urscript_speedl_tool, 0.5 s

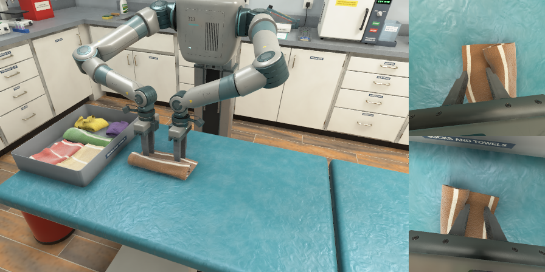R -221 707 906, -2 100 -9, 32 9 94, 35. L -84 706 869, -3 100 -8, -32 -9 -94, 46. Base. Camera 724, 1 56 83, 100 -3 0

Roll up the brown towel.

speedl(in_tool([-0.002, -0.004, -0.086, -0.13, 0.01, -0.01]), a=5) # right
rq_move(177) # right
speedl(in_tool([0.001, 0.007, -0.084, 0.13, 0.01, -0.01]), a=5) # left
rq_move(173) # left
set_base([0.000, 0.000, 0.000])
